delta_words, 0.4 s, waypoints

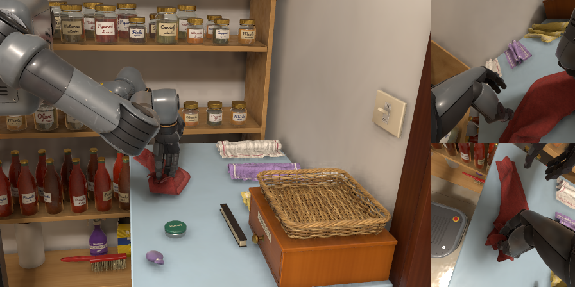R -139 574 1215, -8 86 -50, 16 50 85, 1, tips 17 41 122, 25 59 124, 6 58 125, -13 53 121. L -137 527 1418, 9 100 1, -97 9 -24, 49, tips 16 -14 123, 27 -80 124, 6 -80 124, -16 -80 121. Base. Camera 630, 1 36 93, 100 -4 0

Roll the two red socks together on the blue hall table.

R right 5 down 6 away 28 tipnear 11 ccw 1 tipleft 2 close 1t503526487i499482493m500490496r500500500 L tipaway 0 open 1t500500500i500501500r500501500 B500500499
